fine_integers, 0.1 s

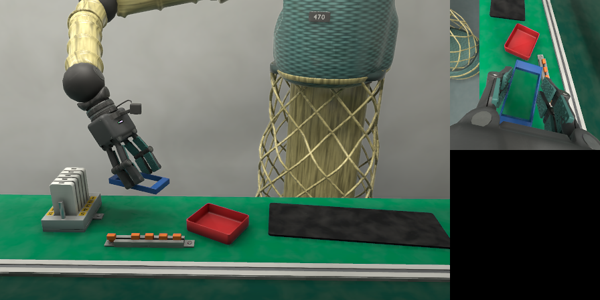R 736 -272 873, 0 56 -83, 100 0 0, 57. Base. Camera 1420 215 1257, -86 -36 -37, -38 92 0
73594,-27188,87272,-18859,-18788,-5790,5749,0,0,0

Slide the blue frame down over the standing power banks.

74099,-28669,89729,-20088,-17929,-5718,4840,3,-2,2
